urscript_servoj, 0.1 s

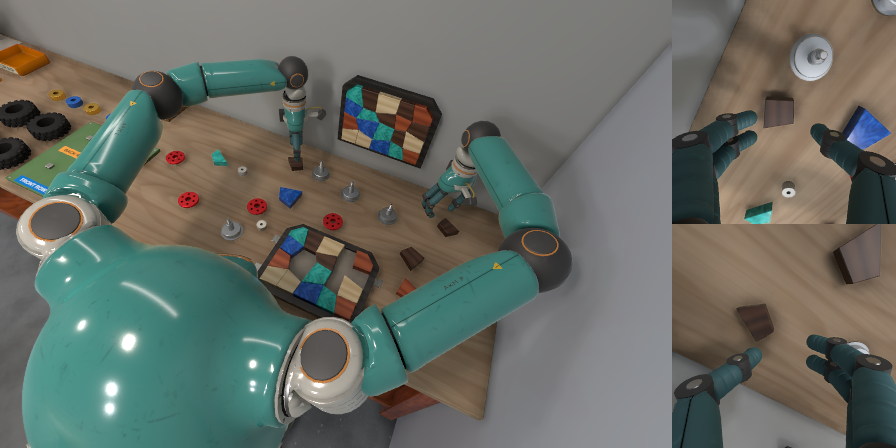R joints 113 71 -93 76 107 -83 -100, 582 -329 964, 0 1 -100, -61 79 0, 45, tips 0 -31 145, 12 31 147, -12 31 146. L joints 113 44 -83 65 -78 87 -104, 607 119 958, 0 -1 -100, -86 -51 0, 54, tips 0 36 146, 12 -35 146, -12 -36 147. Torso joints 435. Base. Camera -32 -247 1610, 55 18 -81, 41 -91 7
servoj([1.9635, 1.2317, -1.6202, 1.3187, 1.8700, -1.4521, -1.7524]) # right
rq_move(165) # right
set_thumb([0.000, -0.031, 0.145]) # right
set_index([0.012, 0.031, 0.147]) # right
set_middle([-0.012, 0.031, 0.146]) # right
servoj([1.9659, 0.7629, -1.4548, 1.1386, -1.3666, 1.5266, -1.8202]) # left
rq_move(146) # left
set_thumb([0.000, 0.036, 0.146]) # left
set_index([0.012, -0.035, 0.146]) # left
set_middle([-0.012, -0.036, 0.147]) # left
set_torso([0.435])
set_base([0.000, 0.000, 0.0000])

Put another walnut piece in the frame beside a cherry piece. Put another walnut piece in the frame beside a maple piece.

servoj([1.9160, 1.2528, -1.5908, 1.2651, 1.8528, -1.4505, -2.0552]) # right
servoj([1.9441, 0.7632, -1.4606, 1.1255, -1.3799, 1.5074, -1.8407]) # left
rq_move(145) # left
set_middle([-0.012, -0.035, 0.147]) # left
